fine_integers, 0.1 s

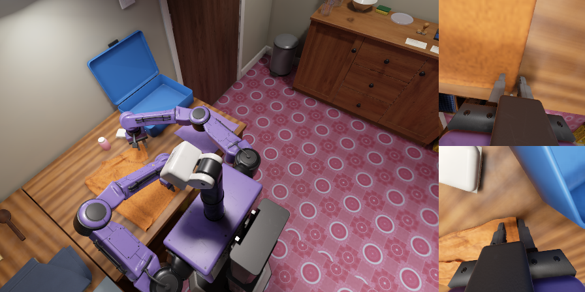R 639 -155 16, 0 1 -100, -52 -85 -1, 28. L 347 -73 15, 0 0 -100, -2 -100 0, 28. Base. Camera -128 196 1085, 33 -45 -83, -83 -56 -3
63938,-15508,1614,-30182,8517,12,2797,34718,-7343,1499,-31386,243,23,2849,0,0,0

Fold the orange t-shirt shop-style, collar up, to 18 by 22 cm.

63956,-15508,996,-30251,8532,56,2797,34650,-7290,987,-31388,244,27,2851,9,0,0
